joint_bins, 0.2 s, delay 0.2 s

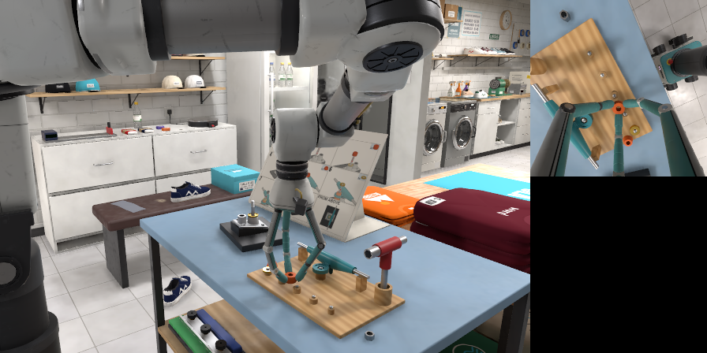R joints 97 32 -121 98 -88 62 118, 476 -83 36, 0 0 -100, -59 81 0, 20, tips 0 -16 199, 14 8 199, -14 8 199. Torso joints 440. Base. Camera 28 -695 437, 52 82 -25, 84 -54 0

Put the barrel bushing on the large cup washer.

129 128 129 129 129 129 128 7 128 128 128 128 128 128 128 128 128 128 128 128 128
